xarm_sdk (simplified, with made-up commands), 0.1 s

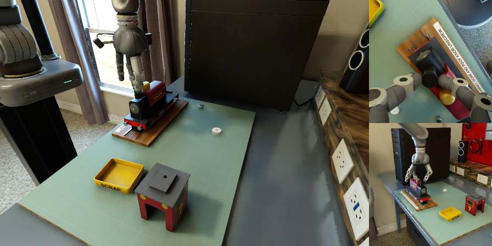R 474 160 203, 0 0 -100, -86 51 0, 25, tips 0 -26 176, 30 94 176, 0 23 178, -30 95 176. Base. Camera 938 -273 456, -44 71 -55, 84 54 2
arm.set_servo_cartesian([473.5, 159.7, 203.5, 179.9, 0.0, -121.0])
arm.set_gripper_position(142)
arm.move_thumb(0.0, -26.2, 176.0)
arm.move_index(30.3, 94.3, 176.3)
arm.move_middle(0.0, 22.5, 177.7)
arm.move_ring(-30.3, 94.6, 176.0)
base.move(0.0, 0.0, 0.0)

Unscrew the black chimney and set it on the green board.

arm.set_servo_cartesian([473.8, 160.1, 205.5, 179.9, 0.0, -144.5])
arm.set_gripper_position(181)
arm.move_thumb(0.0, -29.8, 176.0)
arm.move_index(30.3, 94.4, 176.2)
arm.move_middle(0.0, 25.4, 177.7)
arm.move_ring(-30.3, 94.4, 175.9)
base.move(0.1, 0.0, 0.0)
